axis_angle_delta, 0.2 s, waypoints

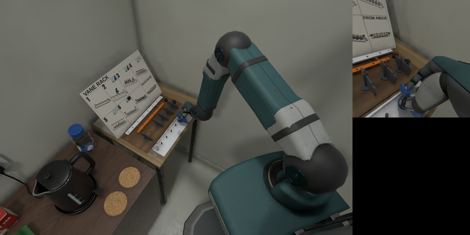R 607 108 57, 19 43 -88, 91 -42 -1, 11, tips 15 29 125, 16 65 126, 7 44 70. Base. Camera -9 342 878, 59 -20 -79, -32 -95 0

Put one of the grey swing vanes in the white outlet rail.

position: -0.8 -0.7 0.1; rotation: -0.01 0.01 -1.00 0.5; gripper: 1.1; thumb: 0.0 0.0 0.0; index: -0.1 -0.1 0.0; middle: 0.0 0.0 0.1
base: 0.0 0.0 0.0
